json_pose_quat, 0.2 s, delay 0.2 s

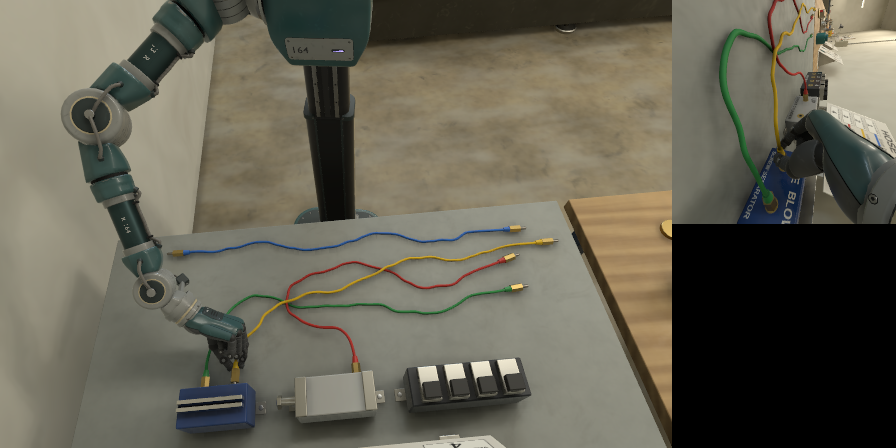R 653 -121 43, 68 21 -70, -29 96 0, 0, tips 16 38 124, 17 59 126, 7 45 62, -10 43 56, -22 42 51. Base. Camera 843 141 910, -53 -9 -85, -10 99 -4
{"arm": {"position": [0.653, -0.121, 0.043], "rotation": [0.381, -0.135, 0.913, 0.057], "gripper": 0.000, "thumb": [0.016, 0.038, 0.124], "index": [0.017, 0.059, 0.126], "middle": [0.007, 0.045, 0.062], "ring": [-0.010, 0.043, 0.056], "little": [-0.022, 0.042, 0.051]}, "base": [0.000, 0.000, 0.000]}

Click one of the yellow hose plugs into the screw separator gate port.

{"arm": {"position": [0.666, -0.120, 0.045], "rotation": [0.380, -0.114, 0.917, 0.049], "thumb": [0.017, 0.062, 0.113], "index": [0.021, 0.032, 0.113], "middle": [0.007, 0.045, 0.063], "ring": [-0.010, 0.042, 0.056], "little": [-0.021, 0.042, 0.051]}}
